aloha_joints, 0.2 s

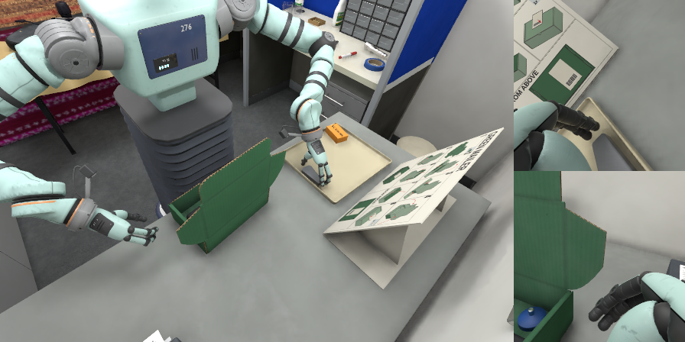R joints -4 73 -5 118 105 -44 34, 394 -292 946, -6 64 -77, 100 10 0, 30, tips 13 18 104, 18 60 105, 3 61 105. L joints 48 59 -65 111 49 -70 87, 482 201 847, 0 0 -100, -99 12 0, 81, tips 12 10 103, 18 -89 104, 3 -90 105. Torso joints 282. Base. Camera 771 -311 1484, -48 45 -75, 65 76 3
[0.839, 1.030, -1.135, 1.940, 0.849, -1.227, 1.522, 1.00, 0.012, 0.010, 0.103, 0.018, -0.089, 0.104, 0.003, -0.090, 0.105, -0.072, 1.279, -0.091, 2.063, 1.827, -0.762, 0.590, 0.37, 0.013, 0.018, 0.104, 0.018, 0.060, 0.105, 0.003, 0.061, 0.105, 0.282, 0.000, 0.000, 0.000]

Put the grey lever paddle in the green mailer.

[0.829, 1.020, -1.138, 1.929, 0.830, -1.217, 1.522, 1.00, 0.012, 0.010, 0.103, 0.018, -0.089, 0.104, 0.003, -0.090, 0.105, -0.072, 1.279, -0.091, 2.063, 1.827, -0.762, 0.590, 0.37, 0.013, 0.018, 0.104, 0.018, 0.060, 0.105, 0.003, 0.061, 0.105, 0.282, 0.000, 0.000, 0.000]
